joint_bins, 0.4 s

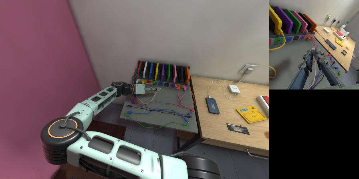R joints -94 79 -66 106 0 45 59, 496 129 140, 51 -78 -36, -43 -59 68, 11. Torso joints 323. Base. Camera -5 154 696, 63 16 -76, 24 -97 0

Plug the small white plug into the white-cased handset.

126 143 132 92 104 166 107 5 128 128 128 128
